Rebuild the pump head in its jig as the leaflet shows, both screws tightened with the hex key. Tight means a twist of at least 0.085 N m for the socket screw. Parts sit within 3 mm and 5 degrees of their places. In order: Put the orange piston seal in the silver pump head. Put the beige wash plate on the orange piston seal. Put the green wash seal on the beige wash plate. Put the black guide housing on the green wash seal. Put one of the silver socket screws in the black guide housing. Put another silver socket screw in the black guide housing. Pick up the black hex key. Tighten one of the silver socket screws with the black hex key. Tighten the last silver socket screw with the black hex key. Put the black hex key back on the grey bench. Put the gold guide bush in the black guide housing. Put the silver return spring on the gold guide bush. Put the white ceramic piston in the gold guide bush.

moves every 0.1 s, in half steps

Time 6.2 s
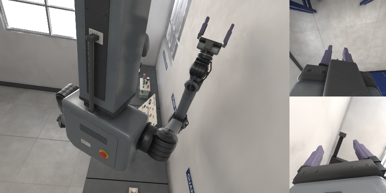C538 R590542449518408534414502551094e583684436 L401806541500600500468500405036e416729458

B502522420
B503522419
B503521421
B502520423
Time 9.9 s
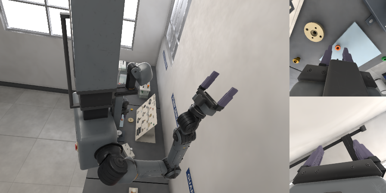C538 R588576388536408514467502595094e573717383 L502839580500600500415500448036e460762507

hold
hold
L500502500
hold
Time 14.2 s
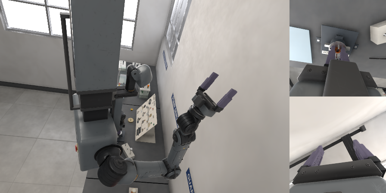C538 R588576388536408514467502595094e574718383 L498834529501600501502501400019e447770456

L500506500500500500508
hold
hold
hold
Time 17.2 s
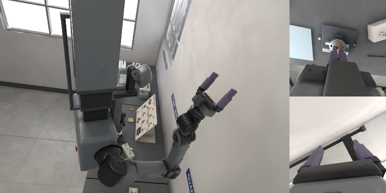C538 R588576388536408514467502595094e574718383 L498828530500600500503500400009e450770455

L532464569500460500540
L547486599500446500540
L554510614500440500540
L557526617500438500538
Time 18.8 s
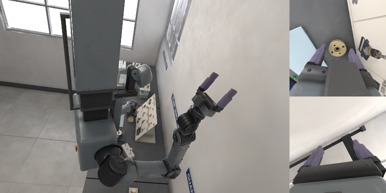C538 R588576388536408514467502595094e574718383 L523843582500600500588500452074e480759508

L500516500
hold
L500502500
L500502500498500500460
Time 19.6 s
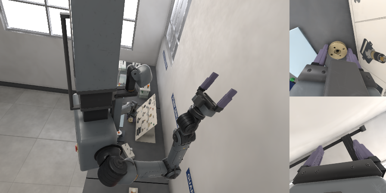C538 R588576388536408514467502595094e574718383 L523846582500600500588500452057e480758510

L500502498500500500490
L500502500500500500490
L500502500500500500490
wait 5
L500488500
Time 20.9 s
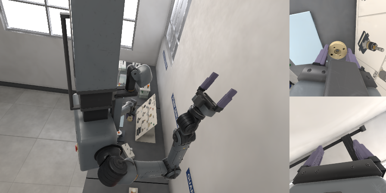C538 R588576388536408514467502595094e574718383 L520834576500600501596500473057e476763501

L460448414498436500500
L454456405498434500500
L454464403498432500500
L453470401498432500500
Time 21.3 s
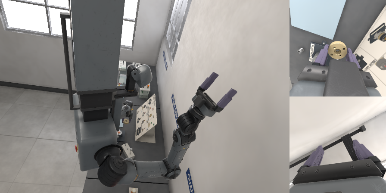C538 R588576388536408514467502595094e574718383 L510825555501600500597499524057e462770483

L453478401498432500500
L451488400498432500500
L451498402498434500500
L464516424498446500500
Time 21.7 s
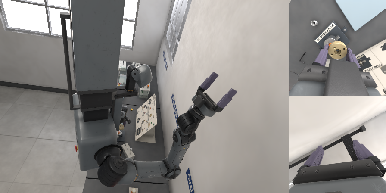C538 R588577388536408514467502595094e574718383 L500823534501600500573499568057e444771470

L478528451498460502500
L491520477500478502500
hold
hold
hold
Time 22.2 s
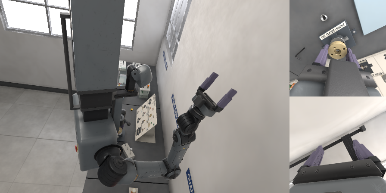C538 R588576388536408514467502595094e574718383 L498826529500600500563500578057e440770466

L500500500
hold
L500504500
L500508500
L500510500
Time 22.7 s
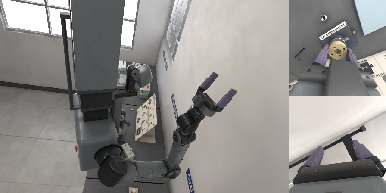C538 R588576388536408514467502595094e574718383 L498827529500600500563500577057e441770465

L500510500
L500508500
hold
hold
hold
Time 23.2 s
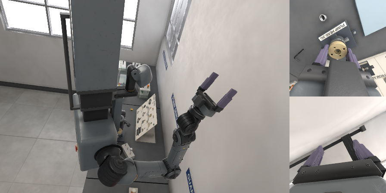C538 R588576388536408514467502595094e574718383 L498829529500600500563500577057e442770464

L500514500
L500528500
L500522498
L500510500
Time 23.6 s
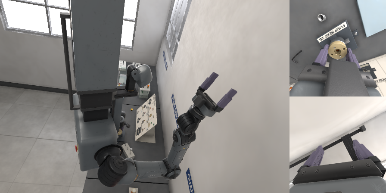C538 R588576388536408514467502595094e574718383 L498833529500600500563500577057e445770461

hold
hold
L500500500500500500511
hold
hold
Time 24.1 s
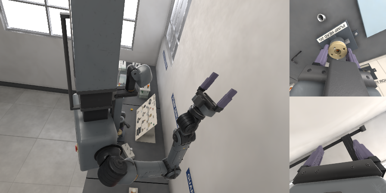C538 R588576388536408514467502595094e574718383 L498833529500600500563500577057e446770461

hold
hold
hold
L500496500
L500478500
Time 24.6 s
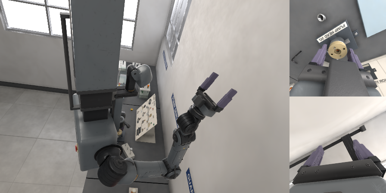C538 R588576388536408514467502595094e574718383 L498833529500600500563500577068e446770461

L493460504500498500468
L466468521500486500500
L437488540500472498500
L419508551498464498500
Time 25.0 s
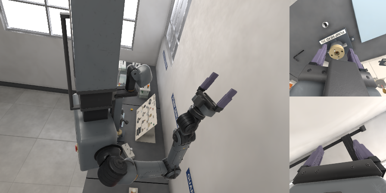C538 R588576388536408514467502595094e574718383 L493827533500600500557499582068e442770463

L410520557500460500500
L405526562500458502500
L404532560500458502500
L406536560500458502500
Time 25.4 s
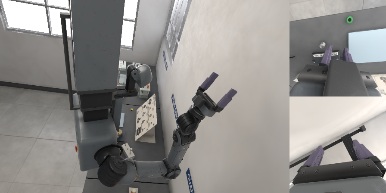C538 R588576388536408514467502595094e574718383 L472831545501600499529500596036e452771464

L411540555500460502500
L430540545500468502500
L452536532502476502500
L475522517502486502500
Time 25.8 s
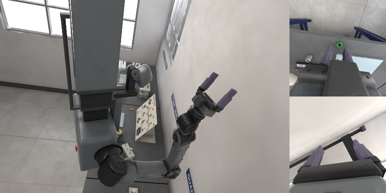C538 R588576388536408514467502595094e574718383 L454841557501600500500500600036e463771473

hold
hold
L500500500
L500502500
L498510500
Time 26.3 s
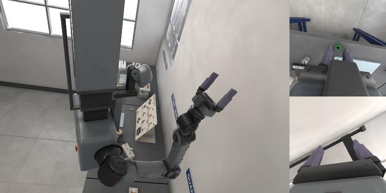C538 R588576388536408514467502595094e574718383 L453842557500600500498500600036e464771474

L496518501
L498518500
L500512500
L502506500
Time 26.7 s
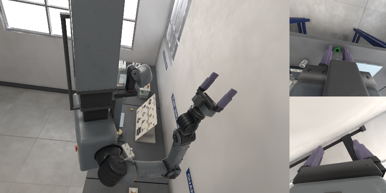C538 R588576388536408514467502595094e574718383 L453845557500600500498500600036e466771475

L500502500
hold
L500500500500500500464
hold
hold
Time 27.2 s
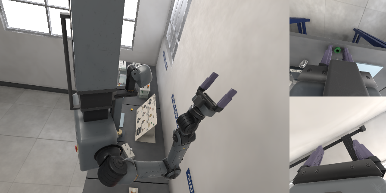C538 R588576388536408514467502595094e574718383 L453846557500600500498500600036e467771475

hold
hold
hold
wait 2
L500486500
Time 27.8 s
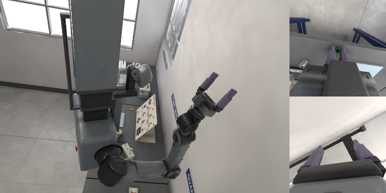C538 R588576388536408514467502595094e574718383 L453846557500600500498500600018e467771475

L504470497
L523454485500504500500
L551440469500510500500
L572438455498512500500
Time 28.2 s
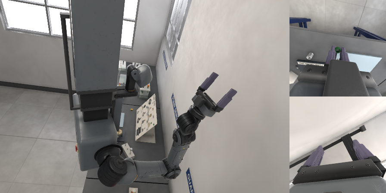C538 R588576388536408514467502595094e574718383 L458836554500600501502499600018e458771470

L587440445498514500500
L594444442500514498500
L598450439500514498500
L601462436498514498500
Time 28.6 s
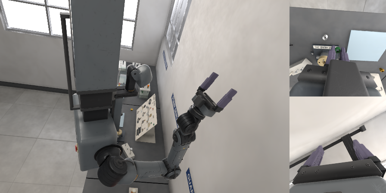C538 R588576388536408514467502595094e574718383 L479823541500600501512499599018e438770469

L599478437498514498500
L583512448498514498500
L560542463500512498500
L534540479
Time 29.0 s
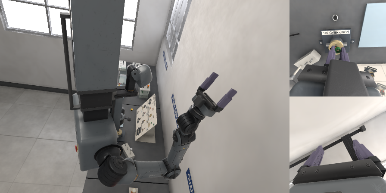C538 R588577388536408514467502595094e574718383 L496825530500600500522500597018e439770470

L511524494
L499510504
hold
hold
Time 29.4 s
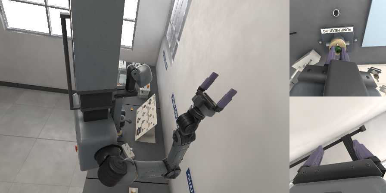C538 R588576388536408514467502595094e574718383 L498828529501600500523500597018e443770467

hold
L498502500
L498506500
L500510500
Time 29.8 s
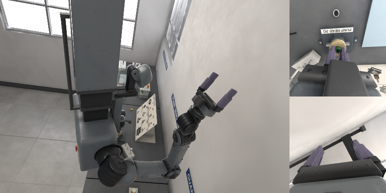C538 R588576388536408514467502595094e574718383 L498829529501600500523500597018e443771466

L500510500500500500510
L500506498500500500508
hold
hold
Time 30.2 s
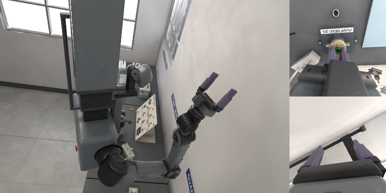C538 R588576388536408514467502595094e574718383 L498830529501600500523500597018e444771465

hold
hold
L502498500500496500500
L502488500500472500500
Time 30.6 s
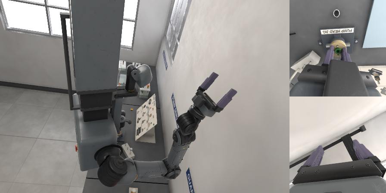C538 R588577388536408514467502595094e574718383 L498830529501600500522500598026e444771465

L500480502500452502500
L498484502500466502500
L498492500500488500483
hold
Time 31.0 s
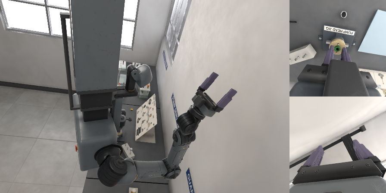C538 R588576388536408514467502595094e574718383 L498827529500600500498500600026e440770471

hold
hold
hold
hold
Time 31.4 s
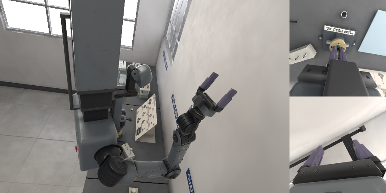C538 R588576388536408514467502595094e574718383 L498827529500600500498500600009e440770471

L500502500
L500508502
L500514500
L500518500
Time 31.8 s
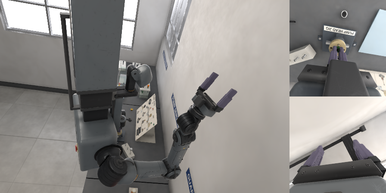C538 R588576388536408514467502595094e574718383 L498829529500600500498500600009e442770470

L500518500
L500520500
L500528498
hold
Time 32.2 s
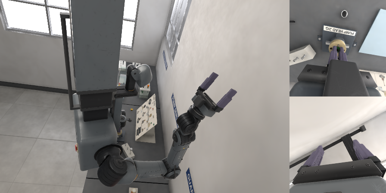C538 R588577388536408514467501595094e574718383 L498829530500600500498500600009e444770468

L500530498
hold
R500500500 L501502496500500500500
hold
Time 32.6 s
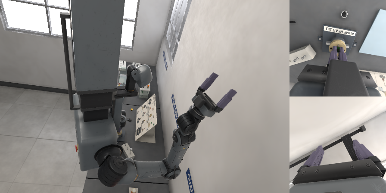C538 R588577388536408514467502595094e573718383 L498829529500600500499500600009e443771470

hold
hold
hold
L502506500
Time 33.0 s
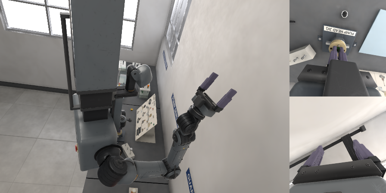C538 R588577388536408514467502595094e574718383 L498829529500600500498500600009e443771469

L504512497
hold
L502514498
hold
hold
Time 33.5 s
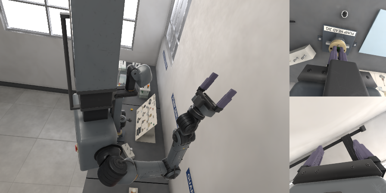C538 R588577388536408514467502595094e573718383 L498829529500600500498500600009e443771469

L502498500
L501484504500502500540
L486466529500510498540
L464454563500518500540
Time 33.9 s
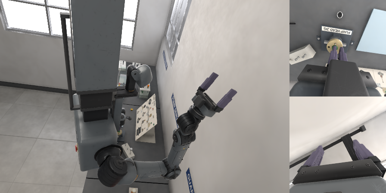C538 R588577388536408514467502595094e574718383 L496824534500600500503500600017e441770473

R500500500 L450454586500522500540
L446458597500526500540
L447460599500526500535
L446462603500526500500
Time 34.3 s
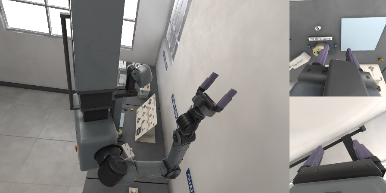C538 R588577388536408514467502595094e574718383 L485816552500600500520500598057e441769482

L444464603502526500500
L443464601502526500500
L443466601500526502500
L444466603500526502500
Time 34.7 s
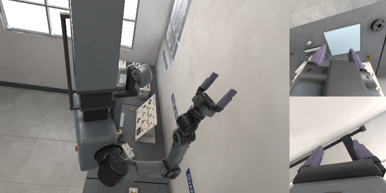C538 R588577388536408514467502595094e574718383 L472808575500600500540500592074e446767495

L445468601502526500500
L443468601502526500500
L444470603500526502500
L444470605500526502500
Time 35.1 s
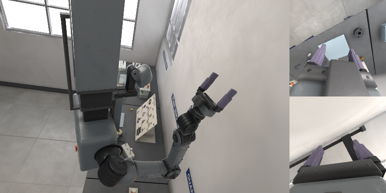C538 R588577388536408514467502595094e574718383 L458800601500600499560501580074e451760513

L444472603502526500500
L443474601502526500500
L446482595502524502500
L456490583502520502500
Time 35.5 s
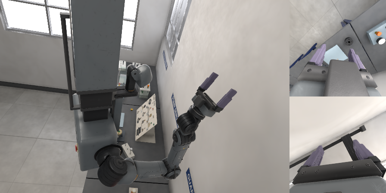C538 R588577388536408514467502595094e574718383 L446796622501600499574500567074e453745532

L473498548502512502500
hold
hold
hold
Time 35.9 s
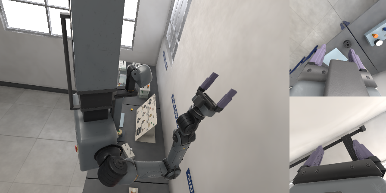C538 R588577388536408514467502595094e574718383 L444796626501600500576500565074e453739537

B499500499
B495501489
B488504471
B482507456
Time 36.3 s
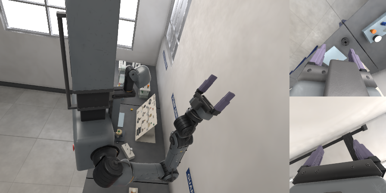C538 R583577381537408512473502596094e570718379 L453796627500600500580500560074e456739538

B479507450
B481506456
B488504470
hold
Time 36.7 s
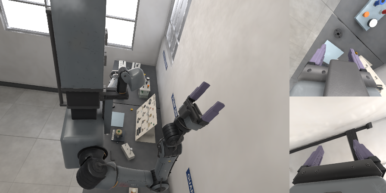C538 R571577367538408508484502599094e557718366 L471796627500600500586500551074e464739538

hold
hold
hold
hold
hold
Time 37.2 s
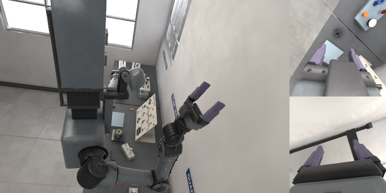C538 R572577368538408508484502599094e557718366 L471795627500600500586500551074e464739538

R500502500 L500502500
R500508500e500508500 L500508500e500508500
R500518500e500518500 L500520500e500520500
R500530500e500530500 L500532500e500532500
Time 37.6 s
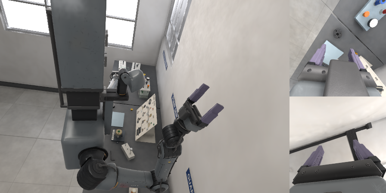C538 R572580368538408508484502599094e557720366 L471799627500600500586500551074e464741538

R500542500e500542500 L500540500e500538500
R500550500e496550499 L500548500e502542500
R500548500e498548498 L500548500e502540500
R500542500e500542500 L500542500e500540500
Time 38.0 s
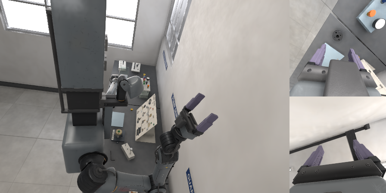C538 R572590368538408508484502599094e556730365 L471809627500600500586500551074e465750538

R500542500e500542500 L500542500e500542500
R500542500e500542500 L500542500e500542500
R500540500e500540500 L500542500e500540500
R500536500e502536500 L500538500e500540500
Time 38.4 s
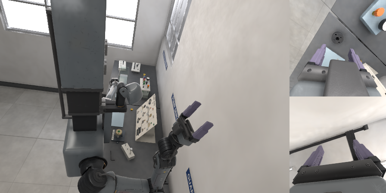C538 R572600368538408508484502599094e556740365 L471819627500600500586500551074e465759538

R500540500e500540500 L500540500e500540500
R500542500e498542500 L500540500e500540500
R500540500e500540500 L500538500e500540500
R500538500e500538500 L500538500e500540500
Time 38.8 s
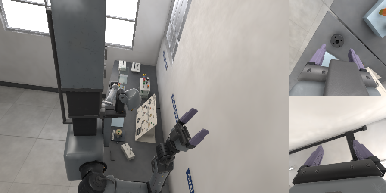C538 R572609368538408508484502599094e556749365 L471828627500600500586500551074e465768538

R500538500e500538500 L500538500e500540500
R500538500e500538500 L500538500e500540500
R500538500e502538500 L500538500e500540500
R500532500e504532501 L500532500e498542500
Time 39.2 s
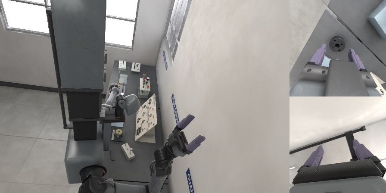C538 R572616368538408508484502599094e556758365 L471835627500600500586500551074e465777538

R500522500e504522501 L500522500e498536500
L500510500
R500502500
hold
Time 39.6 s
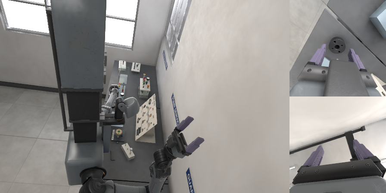C538 R572619368538408508484502599094e557760366 L471838627500600500586500551074e464781538

hold
hold
L496510501
L494518501
